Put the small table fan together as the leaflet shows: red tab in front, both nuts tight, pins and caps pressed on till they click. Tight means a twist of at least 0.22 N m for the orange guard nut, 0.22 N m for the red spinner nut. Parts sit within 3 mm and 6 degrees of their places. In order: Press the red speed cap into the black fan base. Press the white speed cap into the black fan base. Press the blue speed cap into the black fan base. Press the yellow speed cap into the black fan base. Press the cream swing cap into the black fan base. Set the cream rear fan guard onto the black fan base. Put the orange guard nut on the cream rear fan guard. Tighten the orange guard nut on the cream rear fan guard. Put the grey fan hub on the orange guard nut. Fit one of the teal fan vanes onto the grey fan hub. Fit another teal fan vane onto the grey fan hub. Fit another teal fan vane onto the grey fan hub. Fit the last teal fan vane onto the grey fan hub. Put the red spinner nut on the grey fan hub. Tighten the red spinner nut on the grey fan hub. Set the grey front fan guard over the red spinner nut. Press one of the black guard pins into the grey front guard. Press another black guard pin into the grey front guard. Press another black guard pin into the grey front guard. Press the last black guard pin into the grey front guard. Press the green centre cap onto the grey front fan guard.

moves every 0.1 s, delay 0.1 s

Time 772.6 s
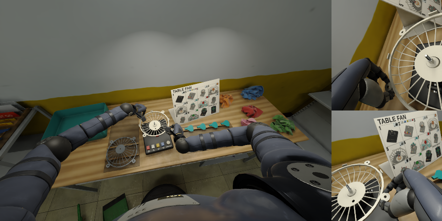C551 R502665346445576534551499586006t514533624i515562625m506545562r490543556l478542551e590602306 L454664375486598510449502414007t515469624i516439625m507455562r490457556l478458551e403596287

L500500500
hold
hold
R501502500 L500501500500500501500
R501504501 L500503501
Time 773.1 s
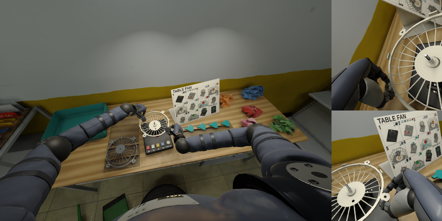C551 R502666346445576534551499586006t514533624i515562625m506545562r490543556l478542551e591603305 L454665375486598510449502414007t515469624i516439625m507455562r490457556l478458551e403596287

R501504500 L500504501499499501500
R501504500 L500504500
R500505499 L500504500e501499501
R500505499e501504495 L500505500e501499501
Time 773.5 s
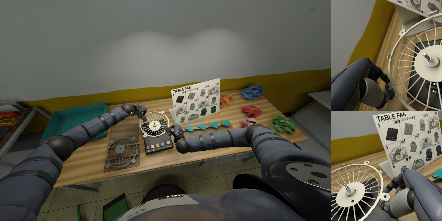C551 R503668347445576534551499586006t514533624i515562625m506545562r490543556l478542551e590604305 L454666375484598509449500414007t515469624i516439625m507455562r490457556l478458551e404596288

Re502504494
Lt508471487i504524490
hold
hold
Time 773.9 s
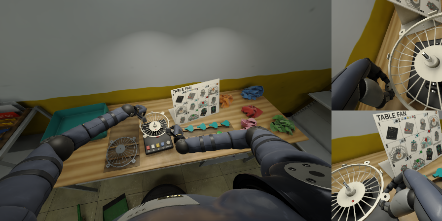C551 R503669347445576534551499586006t514533624i515562625m506545562r490543556l478542551e590605303 L454668375484598509449500414007t516469624i515439625m507455562r490457556l478458551e404596288

Rt500519493i504479492 Lt505478492i503518493
R501500500t500507498i501493498 Lt500493498i501507498
Rt500499500i500501500 L499499501t497502500i500499500
Rt499498500i499502500 Lt498503500i500498500
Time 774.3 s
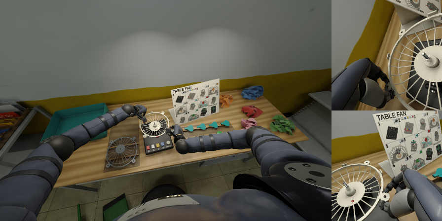C551 R503669346445576534551499586007t515532624i516563625m506545562r490543556l478542551e590605303 L454668375485598509449500414007t518469624i515439625m507455562r490457556l478458551e404596288

Rt499497500i499503500 Lt498503500i500497500
R500499500t499496500i500504500 L500499500t499504500i500496500
R500494500t500487500i500511500m500499505r500498503l500500503 L500494500t499512500i500488500m500501505r500502504l500502504
R501487500t500489500i500509500m500499504r500497504l500499503 L500487499t499510500m500501506r500501504l500501503
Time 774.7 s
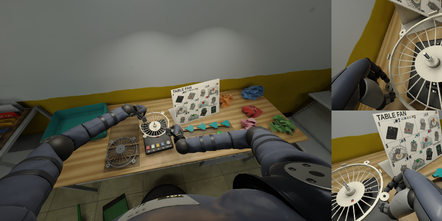C551 R503669346445577534551499586013t515528624i515567625m506545562r490543556l478542551e591605303 L454667375484598509450500414014t516473624i515434625m507455562r490457556l478458551e404596288

R505478500t501492500m500498508r500499505l501498506 L497476498t500507500i500492500m500499507r500502507l501502506
R514474500499501500500t500498500m500500506r500499503l500499504 L493468494t500502500m500500506r500500504l501500503
R533483501499503499500m500500506r500500502l500500503e527479496 L480462485500501499500m499500505r500500504l500500503
R551496501499504498500m500501504r500500502l500500502e536475488 L467461476499502498500m499501504r500500502l500500502
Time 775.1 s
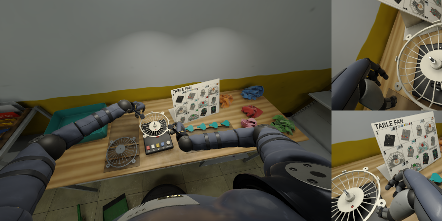C551 R507660346445577534552499586026t515518624i515575625m506543571r490541561l478540557e595602303 L452656373485598510450501414027t515482624i515425625m507456571r490459563l479460557e400593287

R559503500498504498500r500500502e539474482 L460461472498502498500r500500502
R560503500498505498500r500500502e537473479 L459462471498502498500
R561504501498505497500r500500502l500500501e532473479 L458465469498502498500m500500501r500501501l500500501
R561505502498506496500r500500502e529473479 L456467469498502498500r500501501
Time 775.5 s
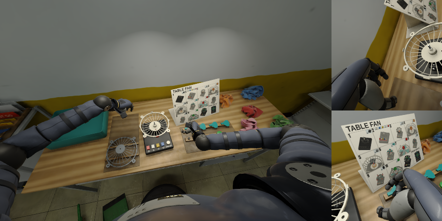C551 R536661347451580535558499581026t515518624i515575625m506544574r490541564l478540558e614588294 L433638360488599509447501415027t515482624i515425625m506456574r490459565l478460558e378581272

R560505502496508495500r500500502e523476481 L454472468498502498500
R559505501495511495500e519478483 L452475467498503498500r500500501l501501501
R559507501494513494500l501499501e514481487 L451479466498503498500
R559508501493515493500e510484491 L451483466498502497500
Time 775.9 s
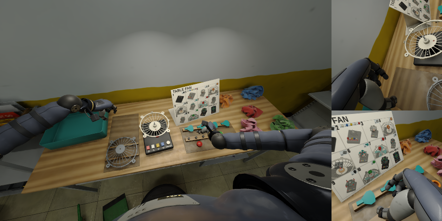C551 R559663348461585536568500573026t515518624i515575625m506544574r490541566l478540559e621580288 L416628348490599507444501417027t515482624i515424625m506456574r490460566l478461559e368574259

R559508502491518492500 L459488471498502498500
R559509503489520492500 L469491479498501499500
R558510504488522492500 L484495489498501499500t500499500
R558511504486524492500 L494499497
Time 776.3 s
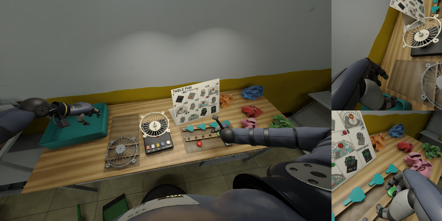C551 R588668349483594531587500549026t515518624i515575625m506544574r490540566l479539560e625573285 L400622337493600505442500418027t515482624i515424625m506456574r490460566l479461560e361566242

R558512504484525493500
R558512504483526494500
R557512504483526496500e491504515
R553514503484524498500
